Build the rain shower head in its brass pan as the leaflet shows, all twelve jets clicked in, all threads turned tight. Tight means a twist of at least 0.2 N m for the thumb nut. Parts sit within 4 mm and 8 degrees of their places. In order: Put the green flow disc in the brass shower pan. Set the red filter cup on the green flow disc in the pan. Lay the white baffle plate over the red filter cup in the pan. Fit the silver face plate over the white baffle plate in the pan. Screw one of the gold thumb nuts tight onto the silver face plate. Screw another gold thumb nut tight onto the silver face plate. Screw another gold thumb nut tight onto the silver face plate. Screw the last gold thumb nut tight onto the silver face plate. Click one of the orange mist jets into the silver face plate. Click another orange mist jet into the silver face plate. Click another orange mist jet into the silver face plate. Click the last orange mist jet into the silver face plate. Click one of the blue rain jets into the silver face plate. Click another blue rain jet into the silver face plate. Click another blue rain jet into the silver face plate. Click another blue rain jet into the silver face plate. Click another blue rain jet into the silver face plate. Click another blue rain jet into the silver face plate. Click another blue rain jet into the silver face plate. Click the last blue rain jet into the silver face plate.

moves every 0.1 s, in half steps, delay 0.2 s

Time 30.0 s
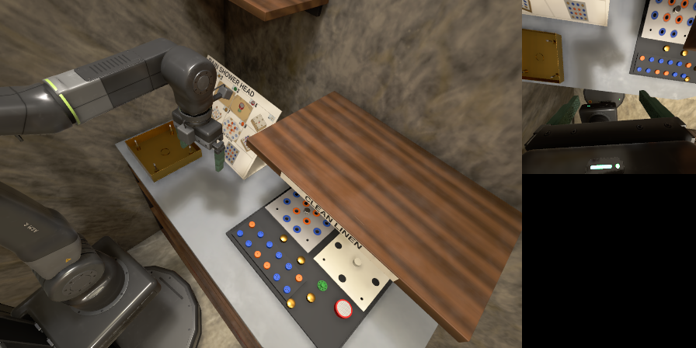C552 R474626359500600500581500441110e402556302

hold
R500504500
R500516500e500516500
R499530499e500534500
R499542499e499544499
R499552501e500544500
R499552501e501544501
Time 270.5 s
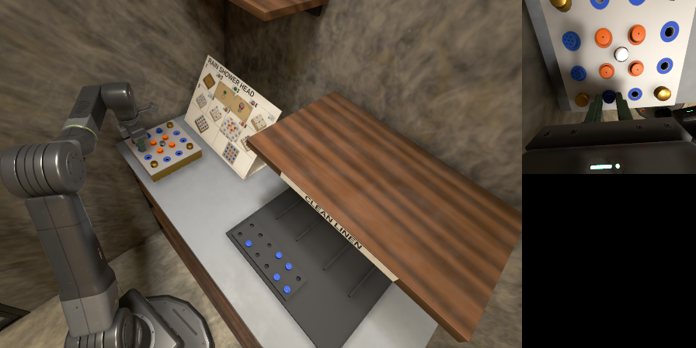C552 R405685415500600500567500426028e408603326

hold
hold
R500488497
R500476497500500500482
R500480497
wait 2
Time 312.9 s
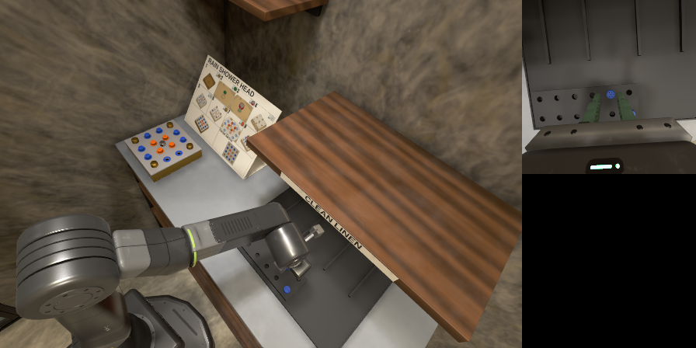C552 R541683312522596519565500424029e447587277

R497500500
hold
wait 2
R497500503
hold
hold
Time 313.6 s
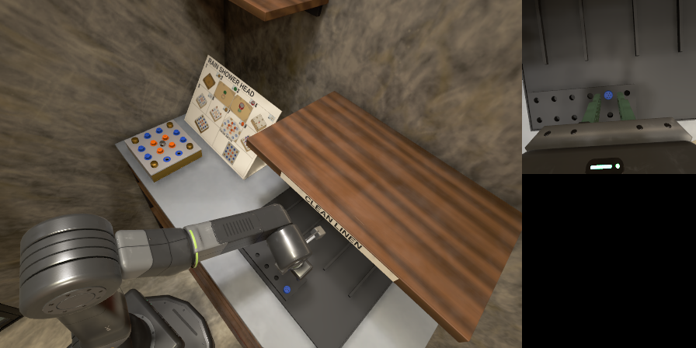C552 R541683312522596519565500424029e447587278

hold
R496516499
R496534499
R496540499
R497532500
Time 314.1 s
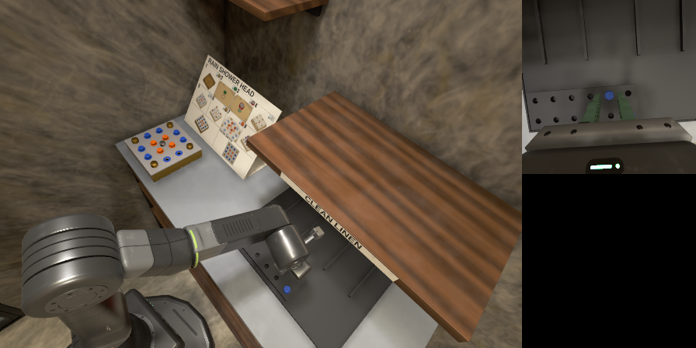C552 R540686312522596519565500424029e448587278

R497522500
R498514499
hold
hold
R497498500501500498470
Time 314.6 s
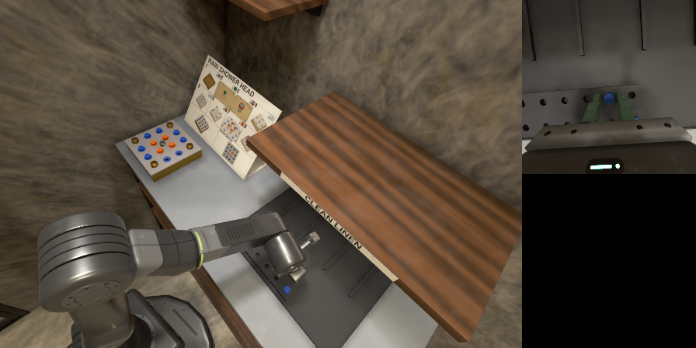C552 R540693312522596519565500424029e451588280

hold
hold
hold
hold
hold
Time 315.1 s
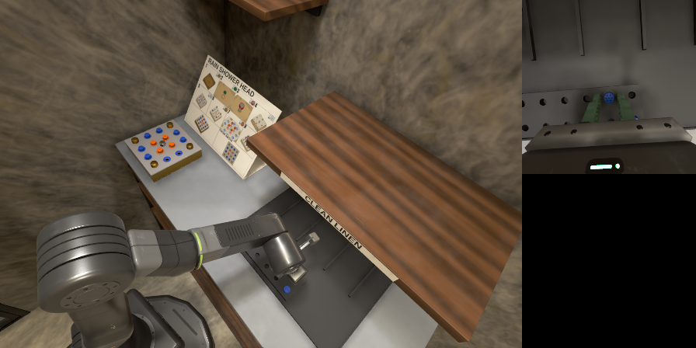C552 R540693312523595519565500424020e451588279

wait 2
R500482500
R495462503
R477438517
R455426538
R428442560500498500500
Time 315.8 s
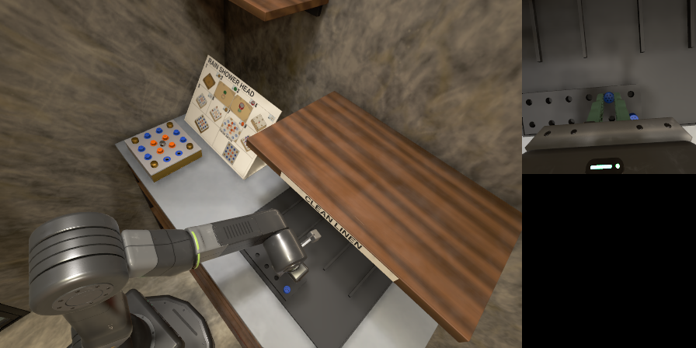C552 R540688313523595519565500424018e449588279

R407470576
R398488584
R395496587
R397500588
R397500588
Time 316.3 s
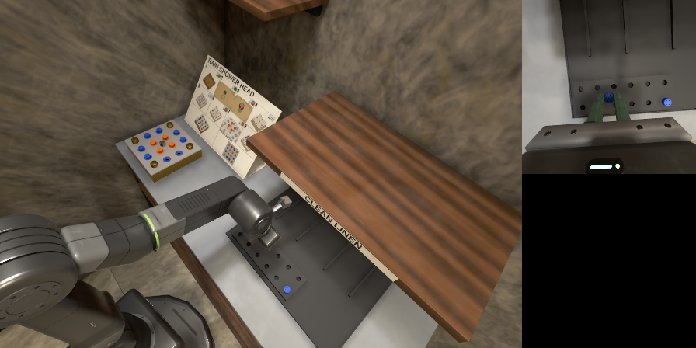C552 R521677329523595519566499424018e434584275

R397500588
R395502587500498503500
R395500587
R397500588502498501500
R397500588
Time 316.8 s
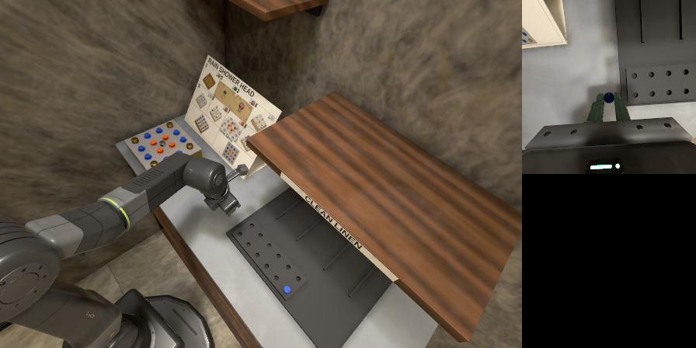C552 R490677354522596519566499425018e427584275

R397502588
R395500590
R395502590
R397500588
R399500588502498501500
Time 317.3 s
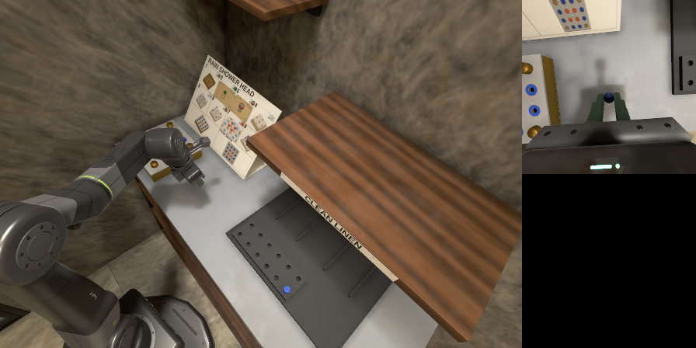C552 R463677378523595519566499425018e424585284

R399500588
R403502583
R422508567
R444514547
R472518524
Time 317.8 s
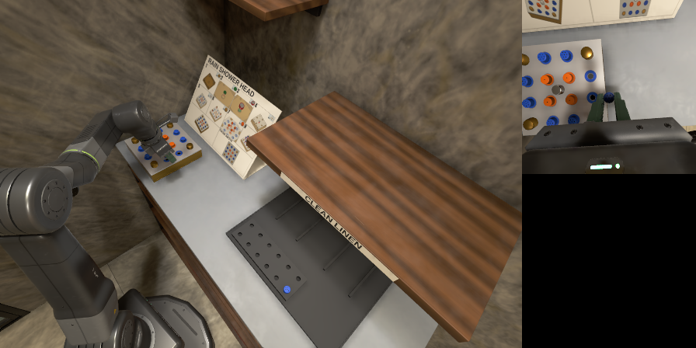C552 R436677400522595520567500426018e418589301

R492520506
R501514498
hold
hold
R500498497
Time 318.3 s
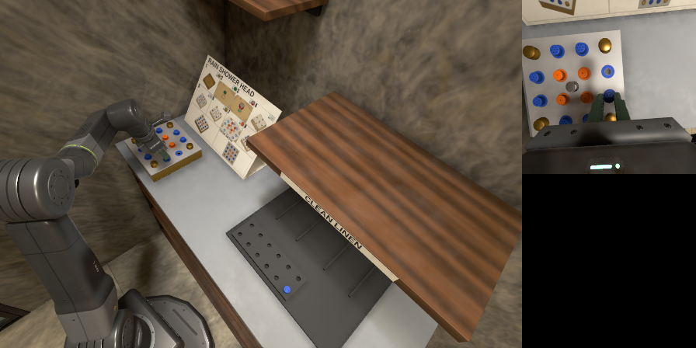C552 R431682405522595520567500426018e415592308

hold
hold
R503498497
R504498495
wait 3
R501500498
R501502498
R501508498
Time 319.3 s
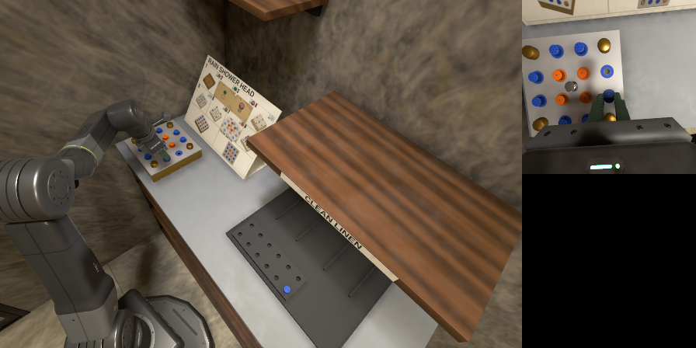C552 R431682405522596520567500426018e415592307

R501512498
R501512498
R501508498
R501504498
hold
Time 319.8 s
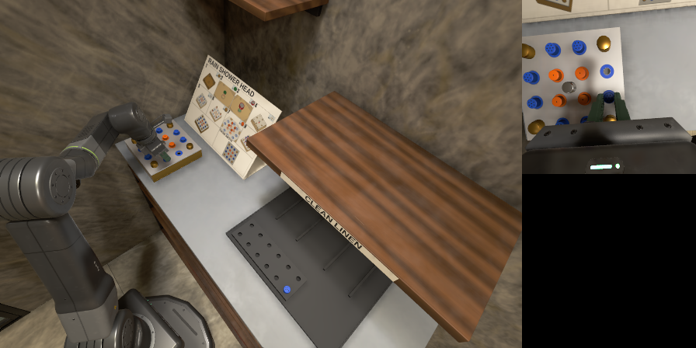C552 R431684405522596520567500426018e415593309

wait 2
R501508498
R501514498
R501520498
R501524498
hold
R501520498
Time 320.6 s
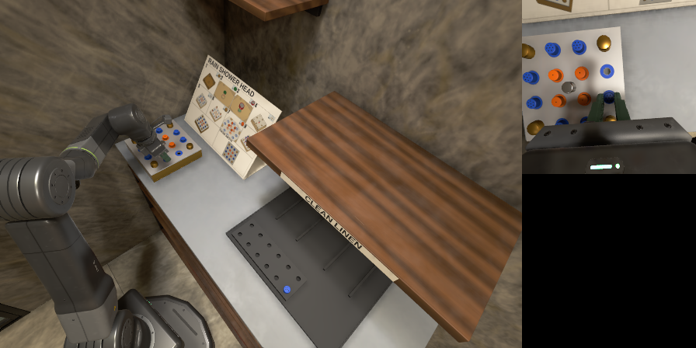C552 R431685405522595521567501426018e415593309

R501508498
R503496497
R503492497
hold
R501496498
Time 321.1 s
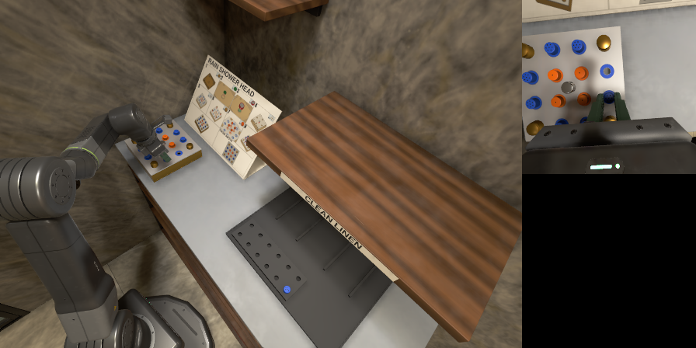C552 R431685405522595520567500426018e415593309

hold
R500498497500500500510
R500498497500500500508
hold
hold
hold
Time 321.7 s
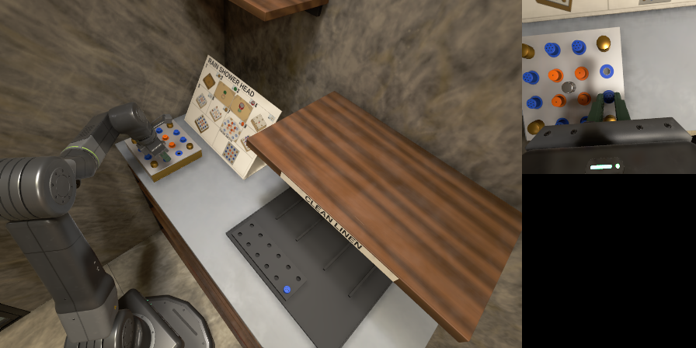C552 R431684405522596520567500426018e415593309

hold
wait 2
R501488498
R501478498500500500482
R506482502
R509492505
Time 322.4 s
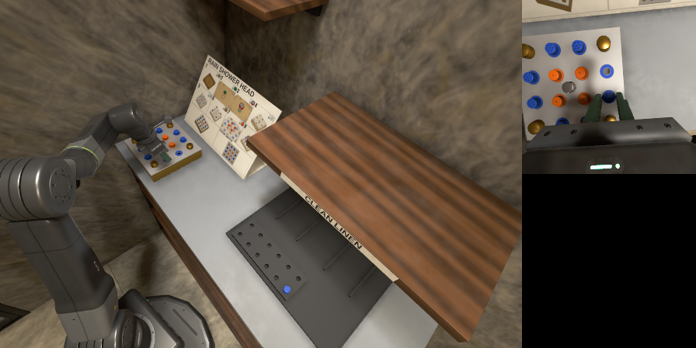C552 R431684405522596520567500426026e415593308

R507498504
hold
hold
hold
R500502497
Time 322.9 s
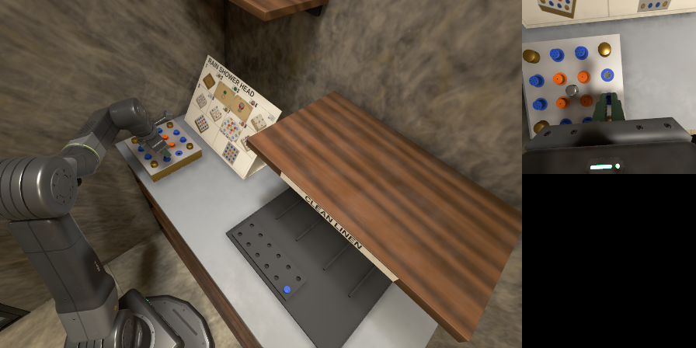C552 R432681406522596520567500426007e415593309

R500504497
R501508498
R501508498
hold
R501502496
hold
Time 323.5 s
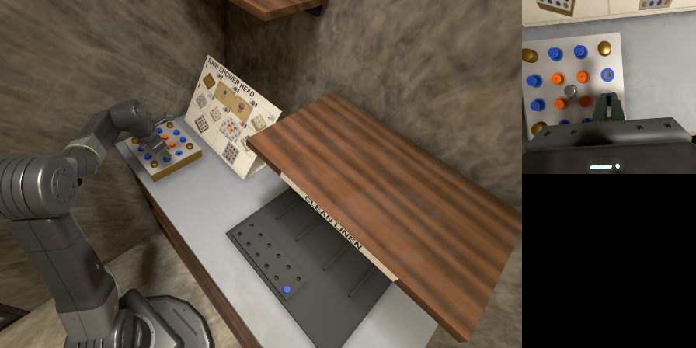C552 R432683406522596520567500426007e415593309

hold
R501508498
R501516498
R501524498
R501530498
R501530498
hold
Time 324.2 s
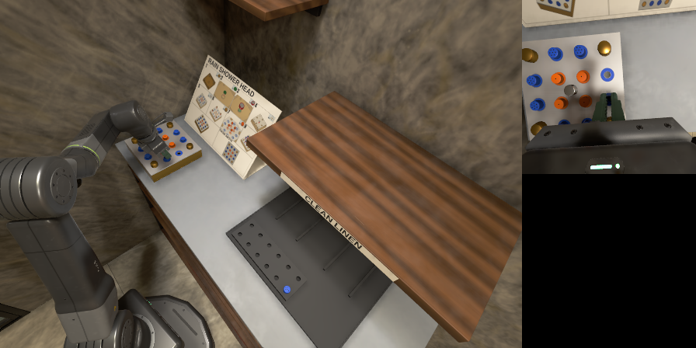C552 R432683406522595521567500426007e415593309

R501516498
R501502498
R500500497
hold
hold
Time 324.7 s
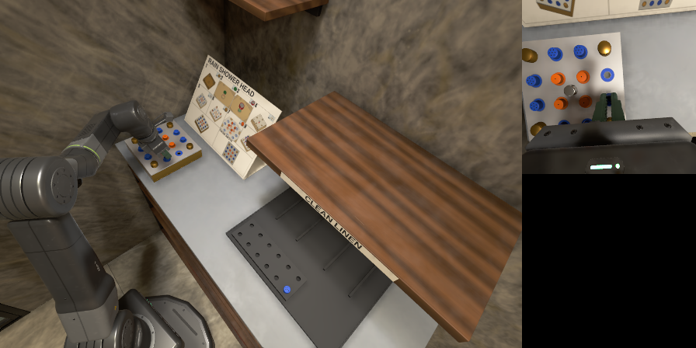C552 R432683406522595520567500426007e415593309

R500490497
R506482492500500500523
R530480468
R557486439499500502500
R578492417499500504500
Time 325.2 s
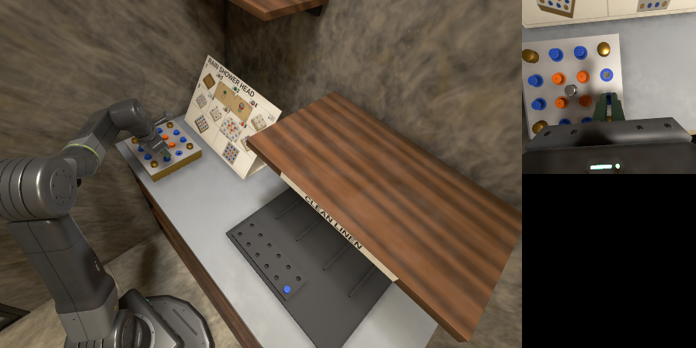C552 R432682406522596520567500426007e416593308

R588498409497500503500
R590498406497502503500
R589498405
R590498403497500503500
R591500404496500502500
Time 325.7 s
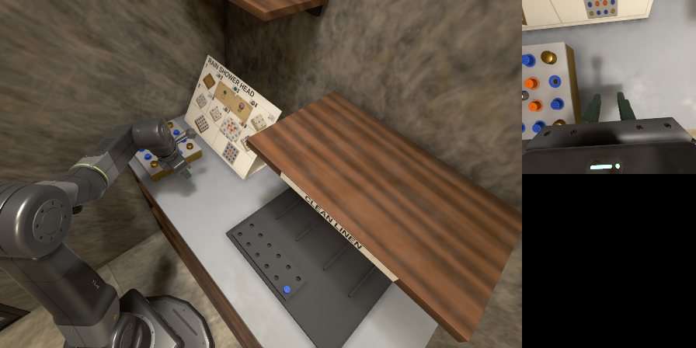C552 R452680385520596518567500426030e422587292

R590500406496502502500
R590500406496502502500
R590500406
R591500404496500502500
R591500404
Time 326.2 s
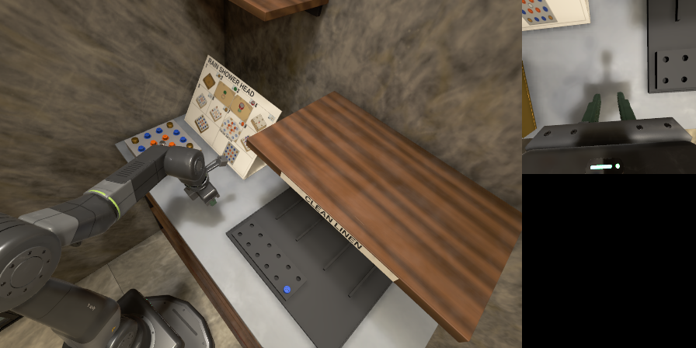C552 R479680358517597516566501425030e426584278

R590498406496502502500
R590498406496502502500
R592500407
R592500407496500502500
R591500404496500502500
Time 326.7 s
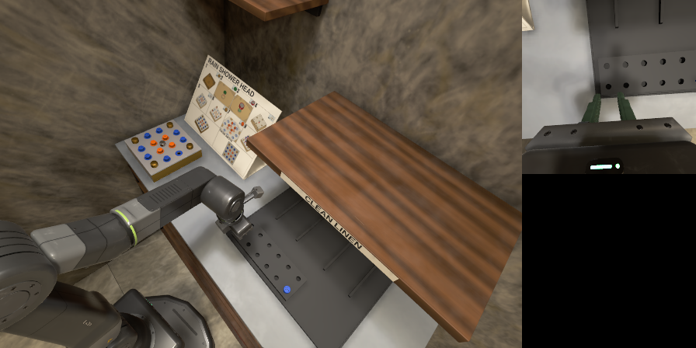C552 R500680335515598514566501425030e428584272

R593500406496502502500
R592500407496502502500
R585506412496500502500
R579512420496500502500
R561514437
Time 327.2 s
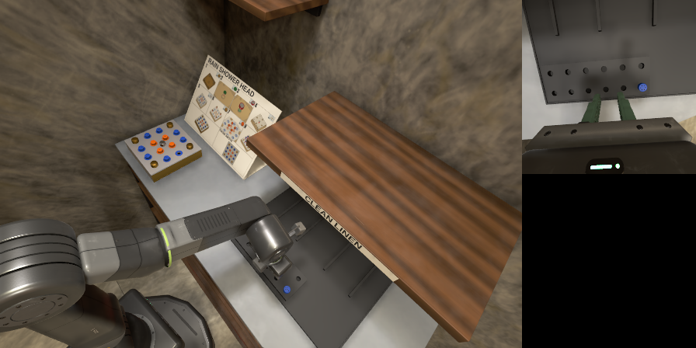C552 R527680308512599512565501424030e438585274

R542514457
R520508480
hold
R500500500
hold
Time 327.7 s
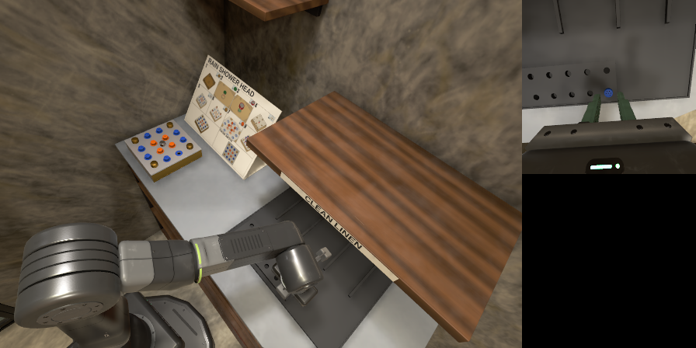C552 R539683295511599510566500424030e449587275

hold
hold
R496498502
hold
R497500503
R499500502
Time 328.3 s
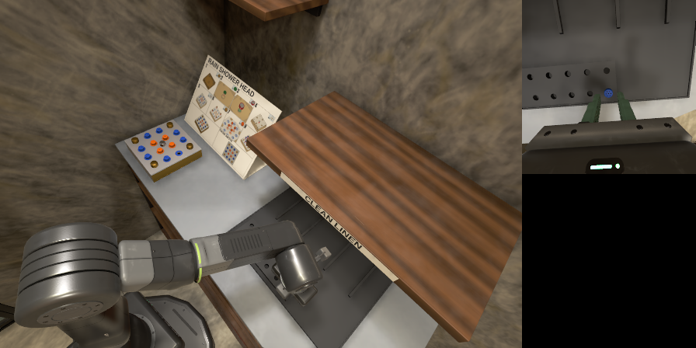C552 R539684295512599510565500424030e449587275

hold
hold
R496516499
R496534499
R496538499
R497532500
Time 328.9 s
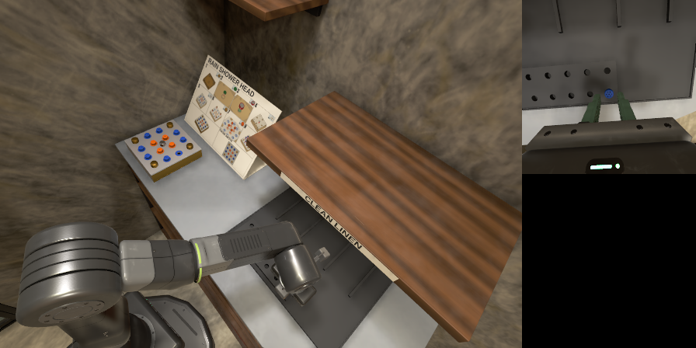C552 R538686296512599510565500424030e449587275

R497522500
R498514499
R500506500
hold
hold
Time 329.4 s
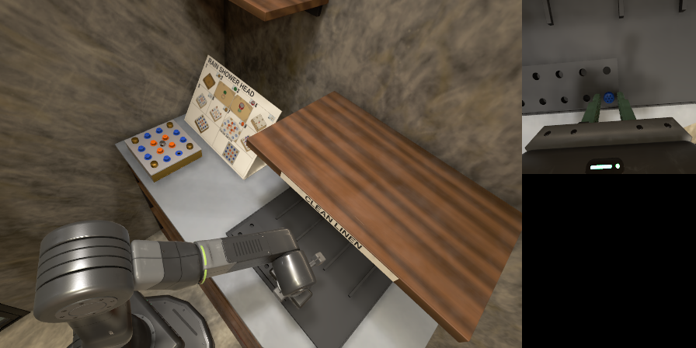C552 R538693295512599510565500424030e452588276

R497498500500500500470
hold
hold
hold
hold
hold
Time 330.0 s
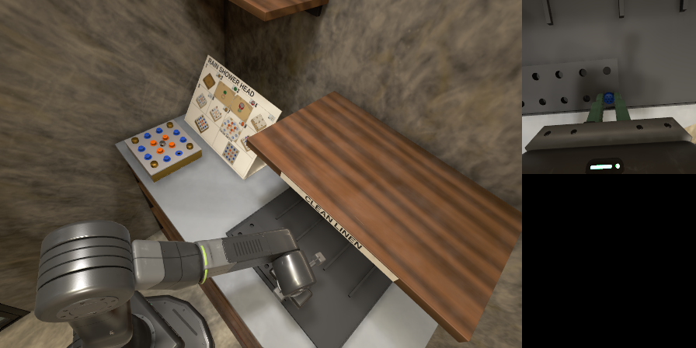C552 R538693296512599510565500424018e452588276

R498482499
R496462502
R482438519
R464428543
R441442570
R425468588
R416488599
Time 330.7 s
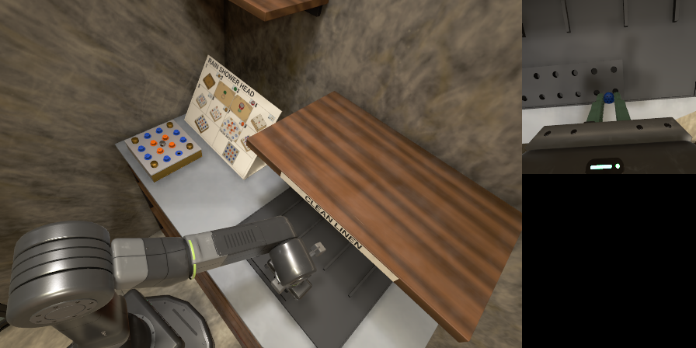C552 R534682300512599510565500424018e445586275

R415496601
R415500601
R415500601502498501500
R415500601
R415502601
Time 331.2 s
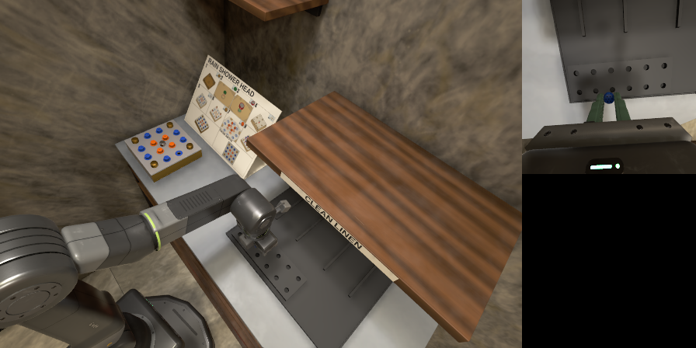C552 R513677325512599509565499424018e433584275

R415502601
R416500602
R416500602
R415500604
R415502604
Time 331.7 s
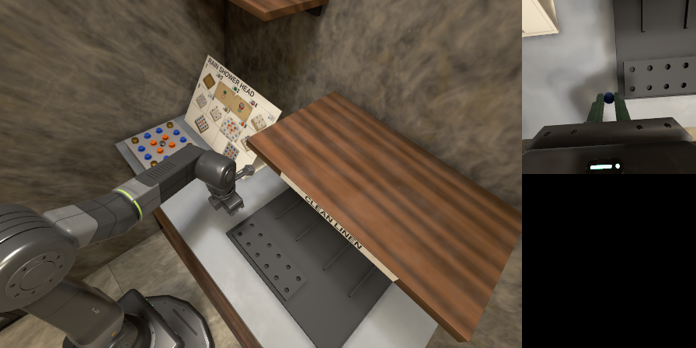C552 R491677352512599509566499425018e430585280

R416502602502498501500
R415500601
R415500601
R416500602
R417502600
